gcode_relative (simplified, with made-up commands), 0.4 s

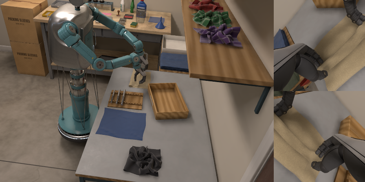R 541 -78 838, -30 -2 -95, 95 7 -31, 24, tips 15 27 124, 21 67 126, 4 66 125. L 541 105 838, -30 2 -95, -95 6 31, 24, tips 15 -27 124, 21 -66 125, 4 -66 125. Base. Camera 683 -1730 1960, -7 80 -59, 99 13 6

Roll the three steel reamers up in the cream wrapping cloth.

T1 G91 G1 X-13.7 Y6.3 Z20.9 A0.5 B-5.8 C0.0 S24.4
T2 G91 G1 X-9.7 Y23.7 Z23.2 A-0.2 B-6.0 C0.0 S24.7
